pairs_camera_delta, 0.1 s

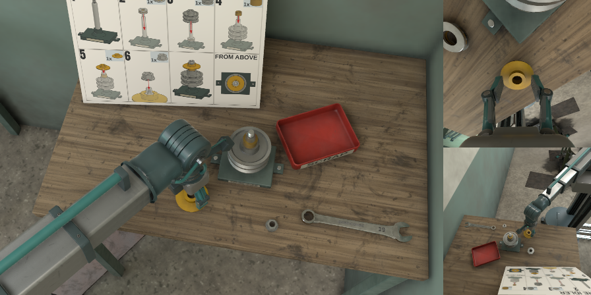R -64 94 1034, 0 43 90, 65 69 -32, 54. Base. Camera 1008, 0 -42 -91

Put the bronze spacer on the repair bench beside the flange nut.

position x=+14 y=-23 z=-29 | base forward=+0 left=+0 turn_left=+0.0
